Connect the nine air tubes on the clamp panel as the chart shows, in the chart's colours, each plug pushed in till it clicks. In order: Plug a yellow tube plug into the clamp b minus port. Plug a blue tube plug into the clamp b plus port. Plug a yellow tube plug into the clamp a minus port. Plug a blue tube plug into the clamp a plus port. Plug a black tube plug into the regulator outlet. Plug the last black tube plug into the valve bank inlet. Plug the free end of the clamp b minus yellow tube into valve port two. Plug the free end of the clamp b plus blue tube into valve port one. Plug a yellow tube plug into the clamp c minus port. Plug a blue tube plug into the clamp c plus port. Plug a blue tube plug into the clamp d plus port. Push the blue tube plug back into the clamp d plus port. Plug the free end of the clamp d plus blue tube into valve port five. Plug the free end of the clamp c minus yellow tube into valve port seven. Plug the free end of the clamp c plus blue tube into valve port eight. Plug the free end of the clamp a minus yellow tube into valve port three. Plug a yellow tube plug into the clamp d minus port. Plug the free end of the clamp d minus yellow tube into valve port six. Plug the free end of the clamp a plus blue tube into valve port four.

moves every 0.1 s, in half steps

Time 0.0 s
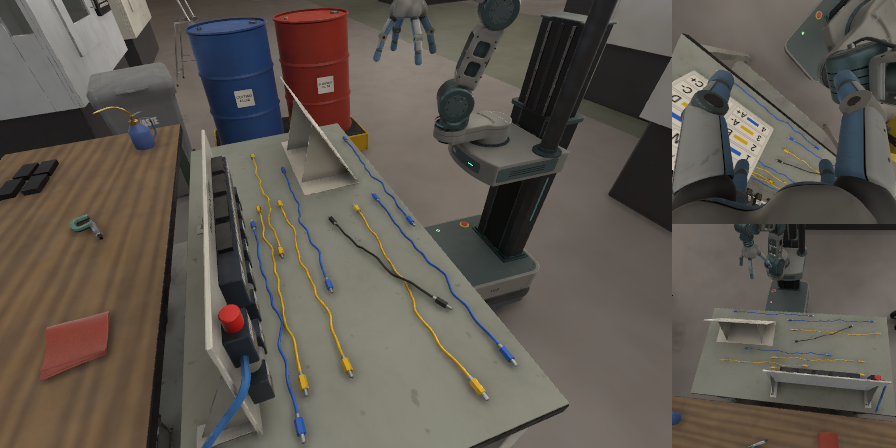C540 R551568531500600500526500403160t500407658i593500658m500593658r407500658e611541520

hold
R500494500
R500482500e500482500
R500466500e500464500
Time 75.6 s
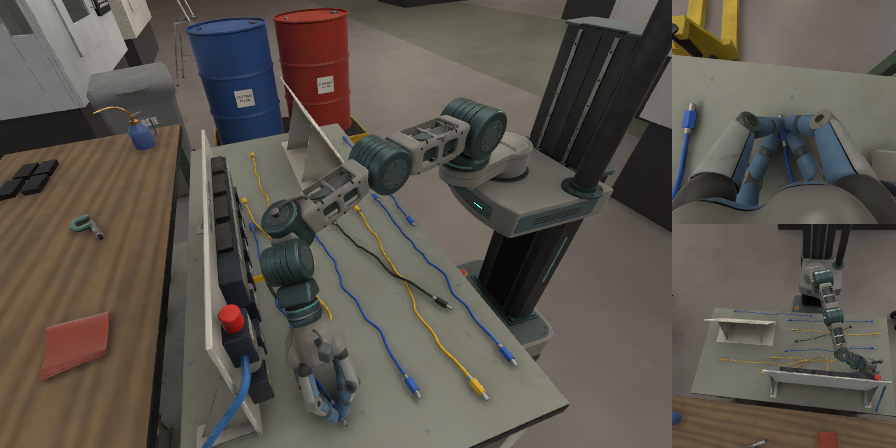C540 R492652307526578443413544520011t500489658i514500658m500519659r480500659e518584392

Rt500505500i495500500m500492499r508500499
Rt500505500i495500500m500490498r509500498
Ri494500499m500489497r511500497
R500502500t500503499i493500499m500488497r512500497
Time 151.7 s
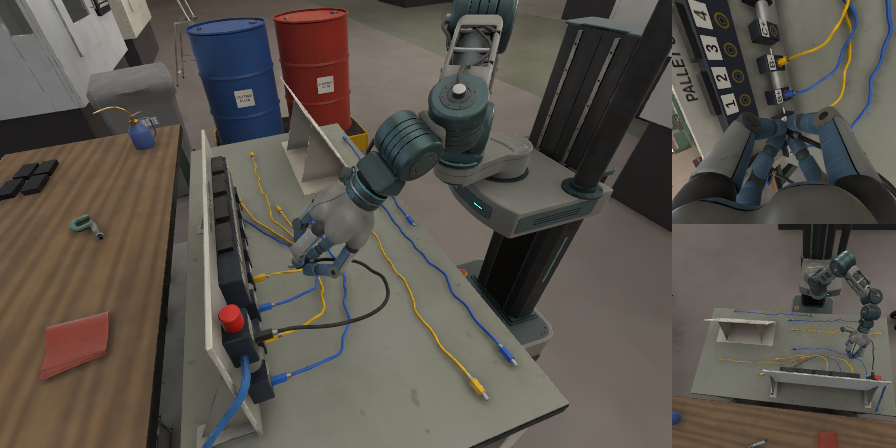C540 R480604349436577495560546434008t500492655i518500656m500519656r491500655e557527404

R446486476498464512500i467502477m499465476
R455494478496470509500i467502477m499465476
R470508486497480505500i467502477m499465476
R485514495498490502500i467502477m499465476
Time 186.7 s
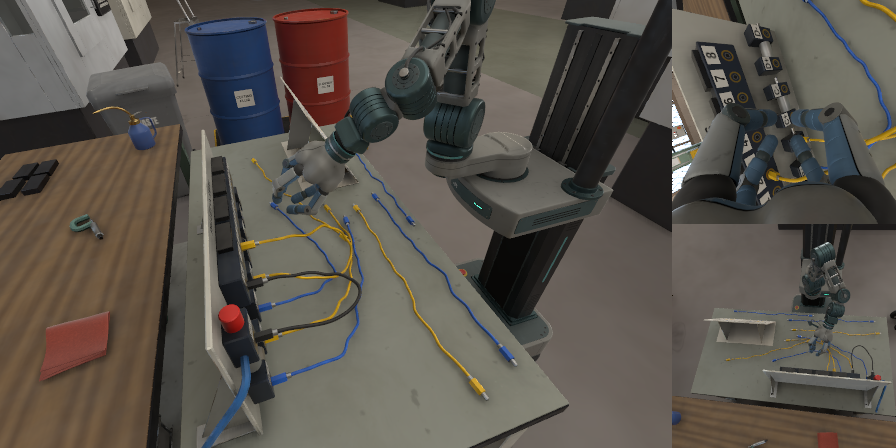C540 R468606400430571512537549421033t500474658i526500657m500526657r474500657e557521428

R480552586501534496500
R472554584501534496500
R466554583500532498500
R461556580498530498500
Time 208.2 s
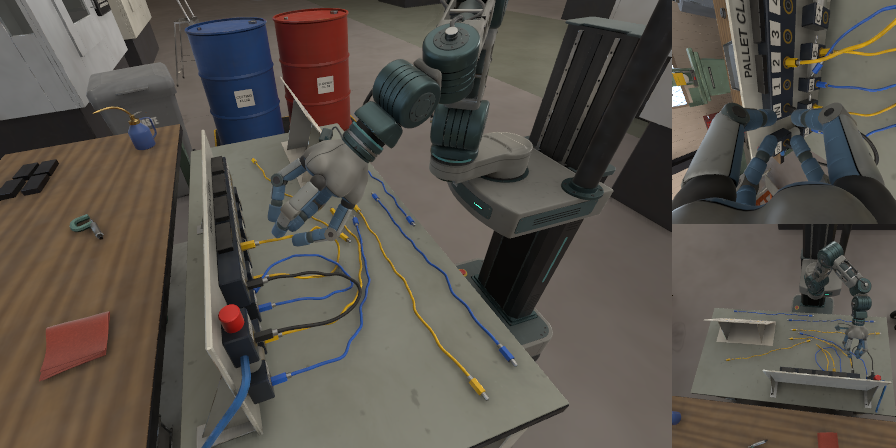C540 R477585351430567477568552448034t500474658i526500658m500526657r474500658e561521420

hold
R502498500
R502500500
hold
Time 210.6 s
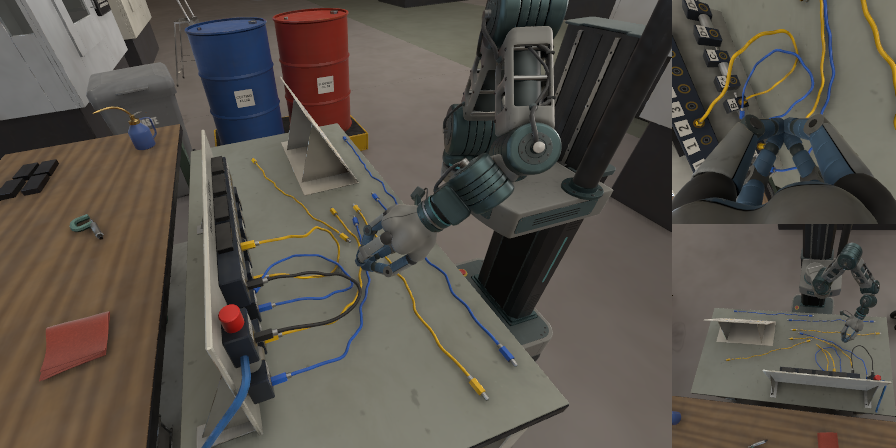C540 R509622364434574514537548420000t500491658i509500658m500509658r491500659e571525398

hold
hold
R486520518498500498500
R470542535499500496500
R460556547499500494500
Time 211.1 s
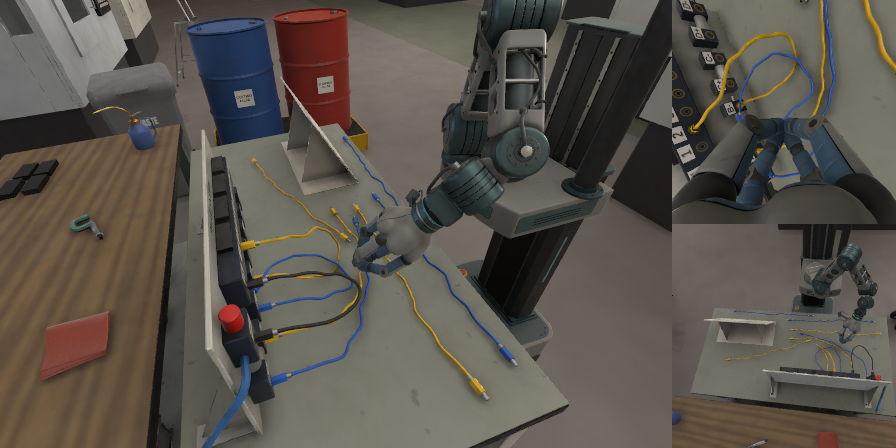C540 R506626368435575514538547420000t500491658i509500658m500509658r491500659e568526399

R460560545497500493500
R464560537
R465558529498500498500
R469558522
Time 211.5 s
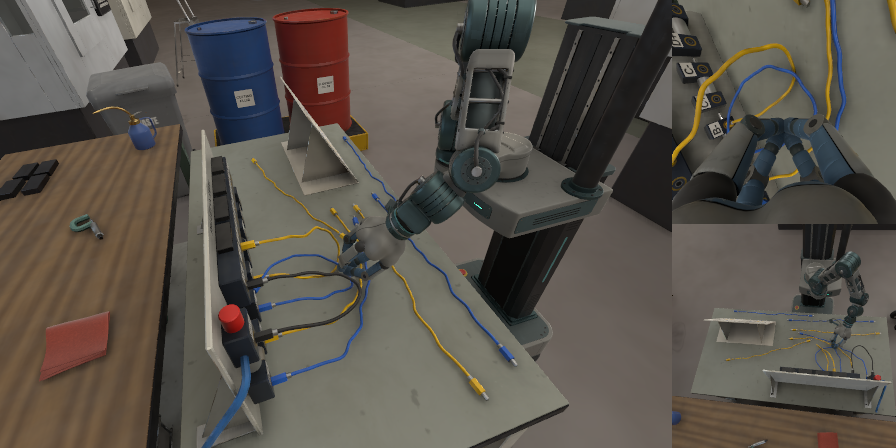C540 R499637375438577513539545420000t500491658i509500658m500509658r491500659e560530396

R472554517
R479550512
R487544505
R495536503
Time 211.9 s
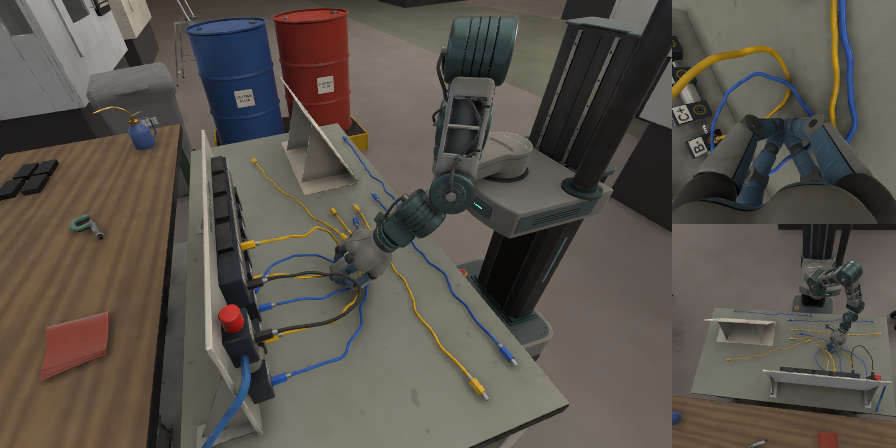C540 R494650378438577513539545420000t500491658i509500658m500509658r491500659e554537391

R502528500
R518514494
R533504487
R542500484
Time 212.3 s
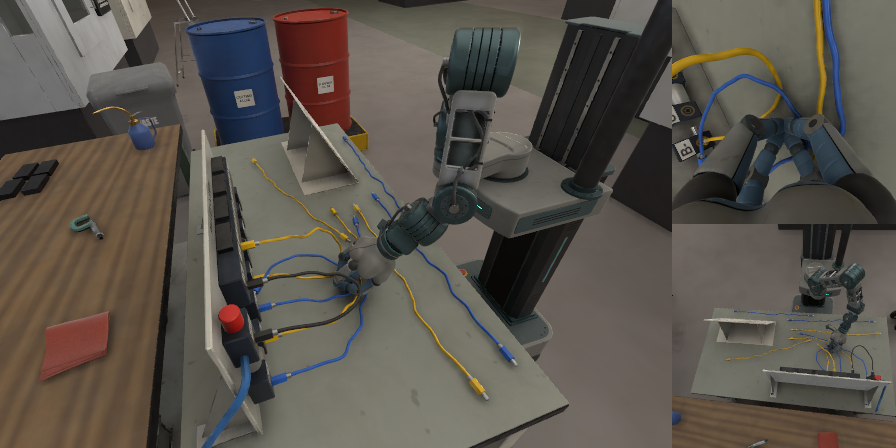C540 R497653377438577513539545420000t500491658i509500658m500509658r491500659e556539387

R541500488
R542500486
R544500487
R544500487
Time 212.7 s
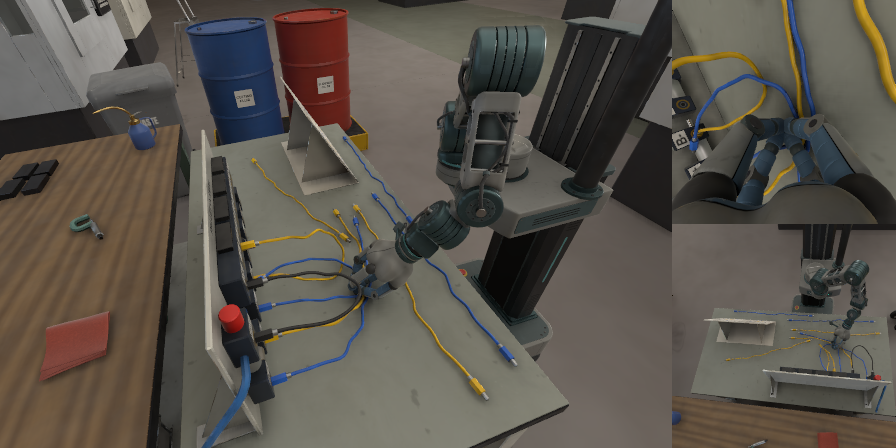C540 R506653374438577513539545420000t500491658i509500658m500509657r491500659e562538384

R539496488
R526476493
R513454499
R500442500
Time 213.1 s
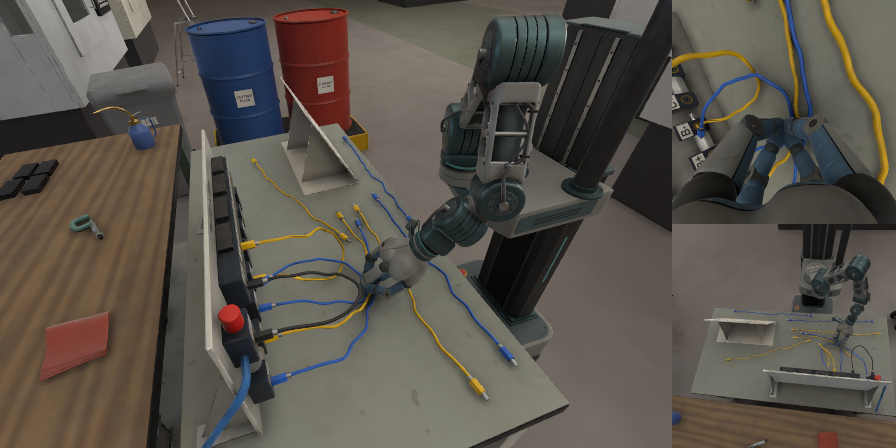C540 R511650372438577513539545420000t500491658i509500658m500509657r491500659e567534386

R498448502
R498468500
R500488500
hold
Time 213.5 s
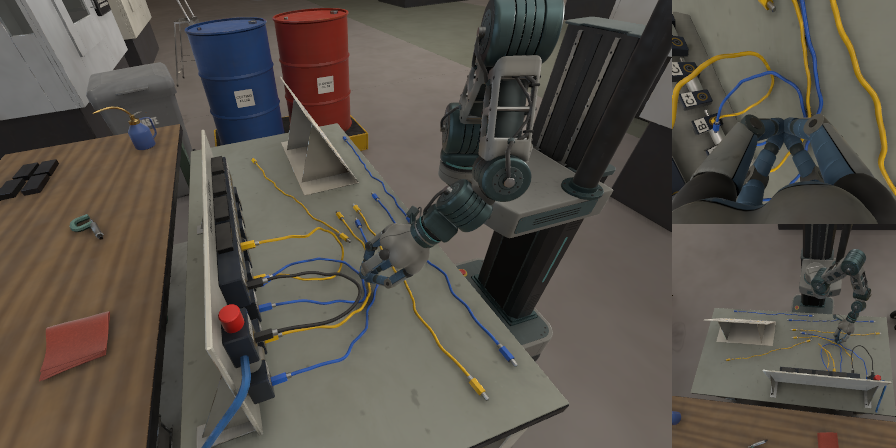C540 R511641373438578513539545420000t500491658i509500658m500509657r491500659e568530392

hold
R512470509491506502500t500524483i466500473m500467474r535500472
R525440519483510503500t500505493i488500488m500489489r513500488
R532420531472518504500t500482498i515500498m500515498r484500498e515456615
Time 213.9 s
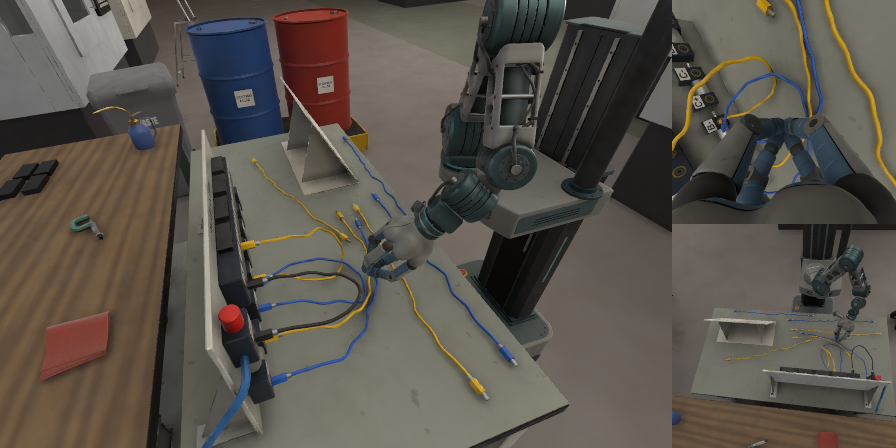C540 R514635374438577510536540416000t500491657i510500658m500510657r491500658e570525399

R531420537462526504500t500479500i524500500m500525500r477500499e504464638
R519440545453534502500t500483501i523500502r477500501e490474635
R509462547445540501500t500488501r485500501e480486623
R502474547439544497500e478494616
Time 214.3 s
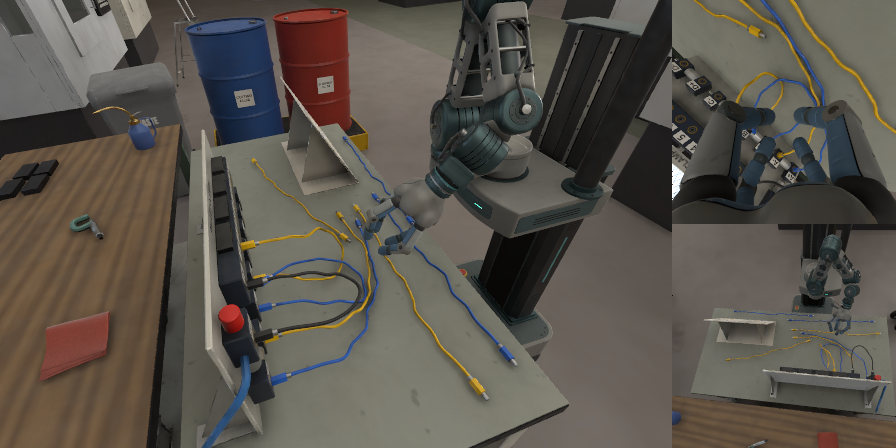C540 R518622382437577499514510402044t500470657i532500657m500533657r468500657e569520426

R500476547438546495500
R500476547439546491500
R500476547441544488500
R500476547442544484500
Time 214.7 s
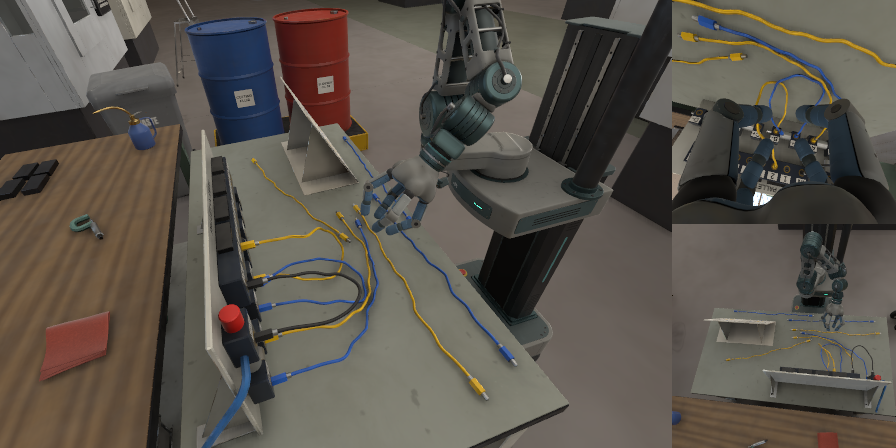C540 R518617392438577485481467408050t500466657i534500658m500535657r465500657e566519450

R501476545443544480500e515500612
R499478545443544478500e529500606
R495480544444544476500e541500597
R482488537447542472500e546500575
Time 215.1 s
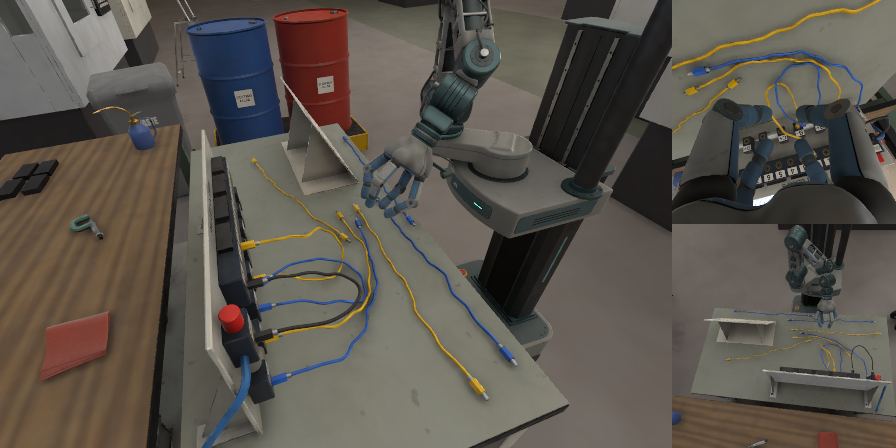C540 R518612401443577472448440439050t500466657i535500658m500535657r465500657e571519471

R467496532449544469500e543500550
R457500530450544467500e533500529
R453502529450544465500
R451502529453544461500
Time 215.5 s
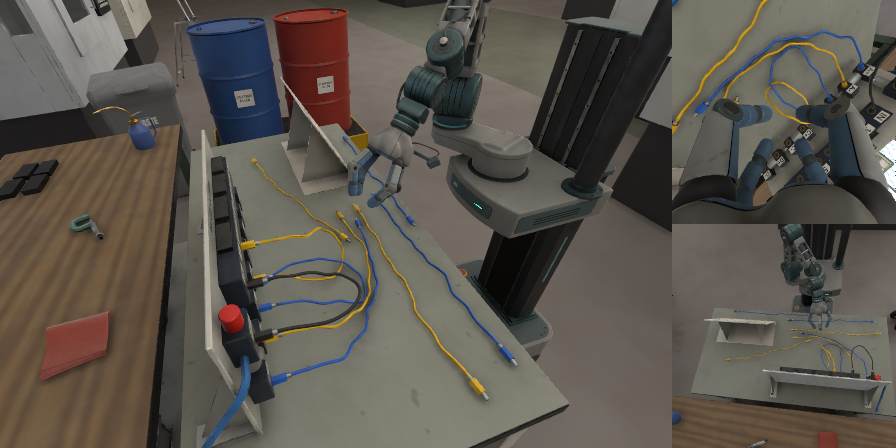C540 R511612407450577461421441484050t500466657i535500658m500535657r465500657e578519479

R451504529455544460500
R451506529458546458500
R453504529458546456500
R453504529460544455500
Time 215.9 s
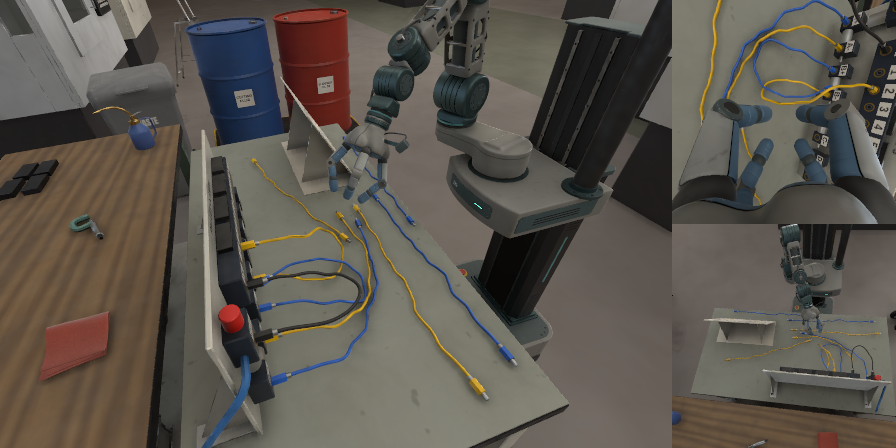C540 R501613412459578452409469528050t500466657i535500658m500535657r465500657e574520479

R453506529465544452500
R450508524468544450500
R445510517469542451500
R435522499477530456500
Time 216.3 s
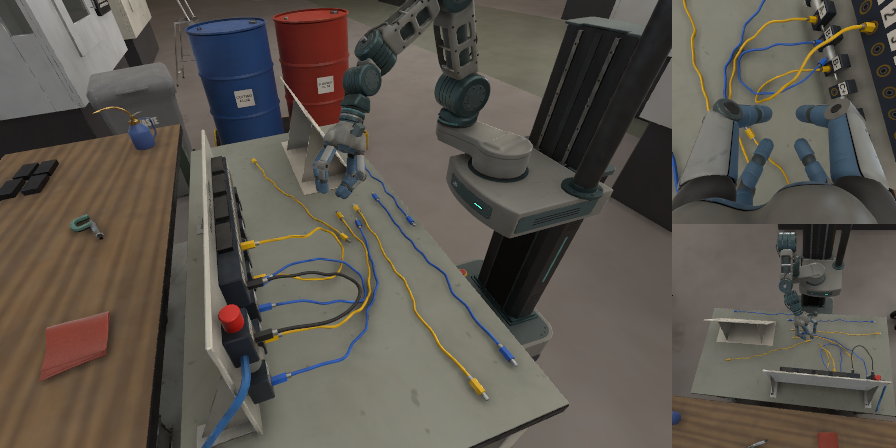C540 R491614417470578444420512559050t500466657i535500658m500535657r465500657e562523479

R427532478484516462500
R423540466489508467500
R426540464492504472500
R439532469493502476500
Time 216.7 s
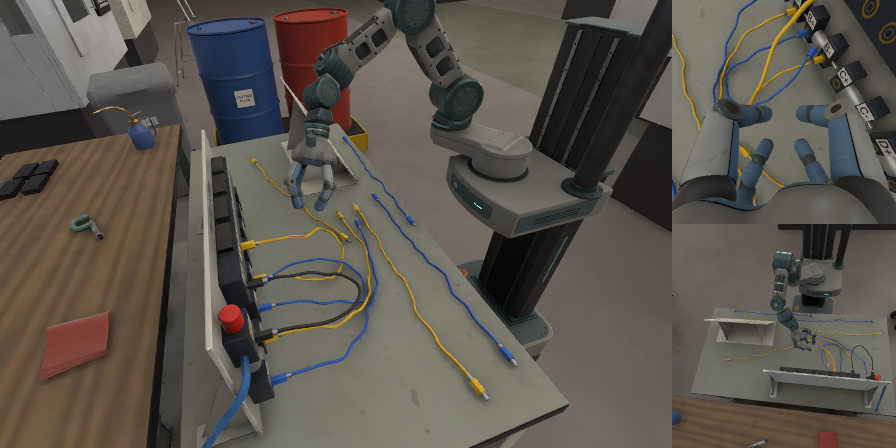C540 R476622412486578439431537563050t500466657i535500658m500535657r465500657e538533474

R452524476495502483500
R472514486498502489500
R487506493
R495502497
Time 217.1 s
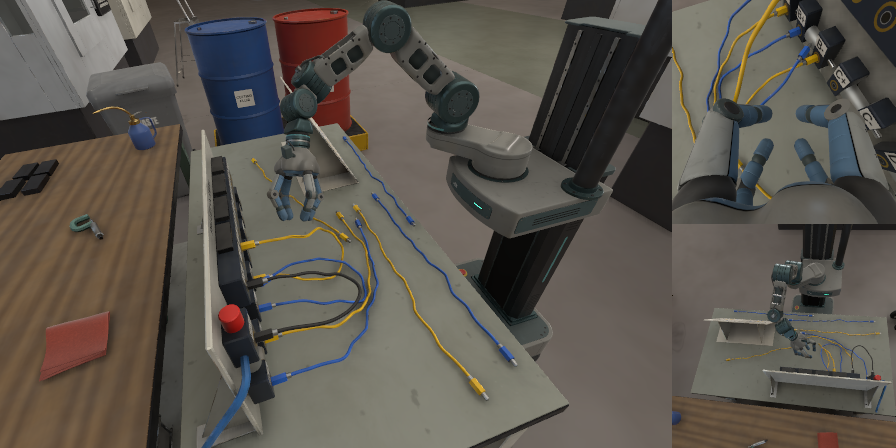C540 R469625408493578438436544563050t500466657i535500658m500535657r465500657e528539471

hold
hold
hold
hold
R499504494497492504500t500502499i496500498m500497499r503500499
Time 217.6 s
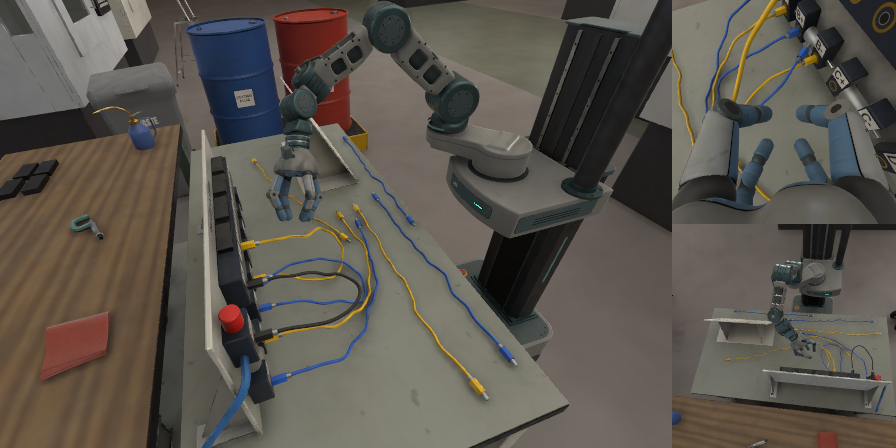C540 R469625408493578438436544563050t500466657i535500658m500535657r465500657e528539470

R498506489496484507500t500510497i483500494m500485495r516500495
R497508485496478509500t500502500i496500499m500497499r504500499
R497508483496478511500t500510496i485500494m500485494r516500494
R499508484496478511500t500496502i505500503m500505503r496500503
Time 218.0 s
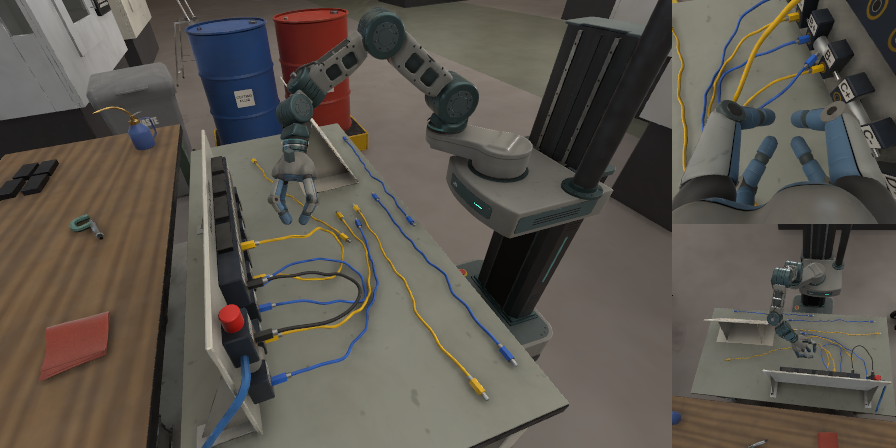C540 R469627405496576435425541552034t500472655i524500654m500525654r475500654e524543470

R497508487496478511500t500505499i493500498m500493498r508500498
R497508485496478511500t500495503i508500504m500508504r493500504
R497510483494478511500i507500503r493500503
R499508484493476513500t500496502r492500503
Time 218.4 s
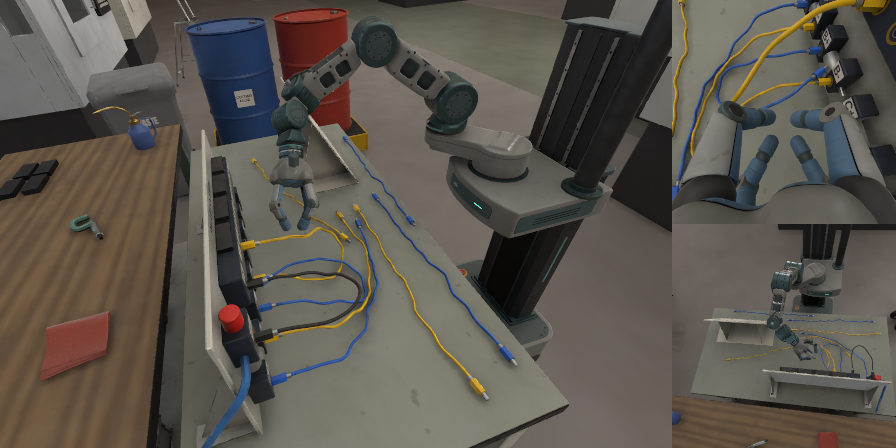C540 R468628401501573432415536538038t500471657i527500656m500528656r474500657e520547469

R499508485493478513500
R497508485494478511500r498500500
R497510483494478511500
R497510485493478513500e480530496
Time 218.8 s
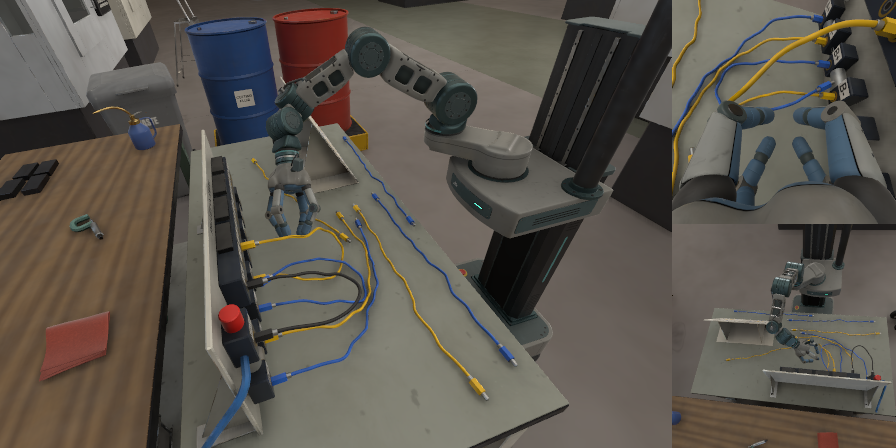C540 R468630398506571429407529521042t500469658i530500658m500530657r470500658e516552467

R497508485493478513500e482532496
R497508485494478511500e481534494
R498512481494480511500
R501520474494484509500
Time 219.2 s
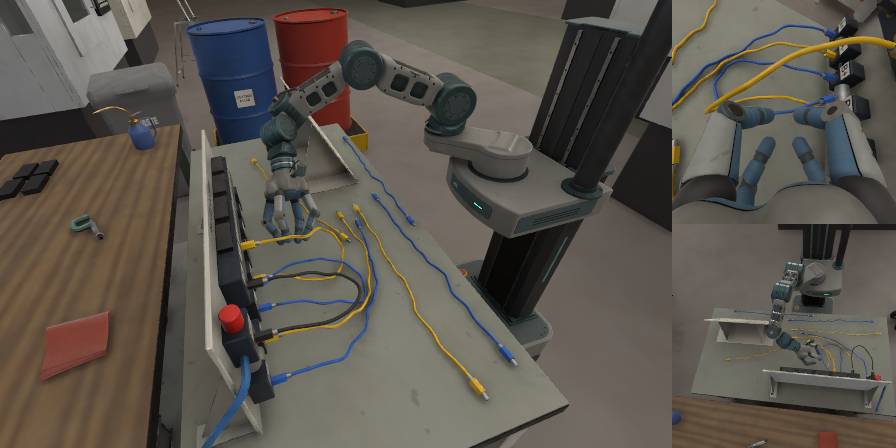C540 R467632395512568428402522505042t500469658i530500658m500530657r469500658e512558466

R505526468497490505500
R505530464498496502500
R505530466
R504526472
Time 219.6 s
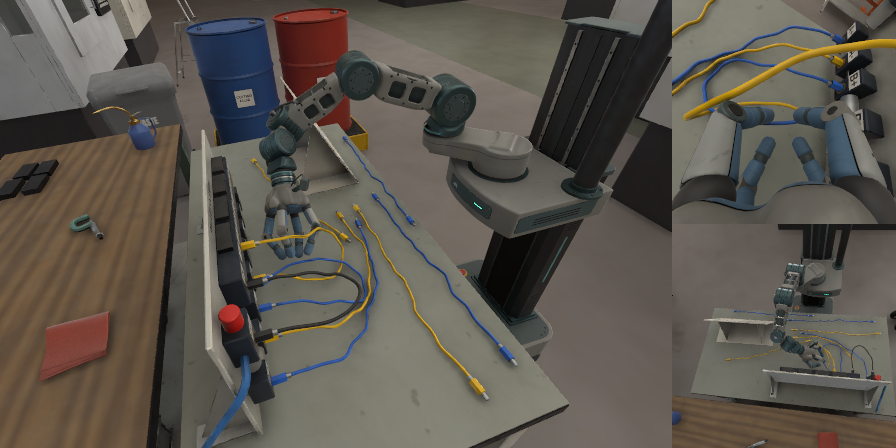C540 R468637389514567427402519500042t500469658i530500658m500530657r469500658e510563461

R505522477
R505518478
R504518482
R502510488
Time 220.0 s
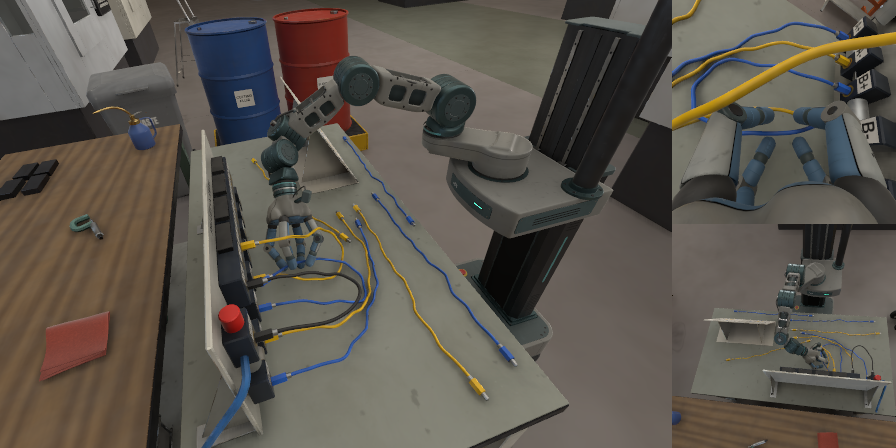C540 R469642383513567427402519500042t500469658i530500658m500530657r469500658e509565458

hold
hold
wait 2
Rt500506500i495500500m500495500r505500500
hold
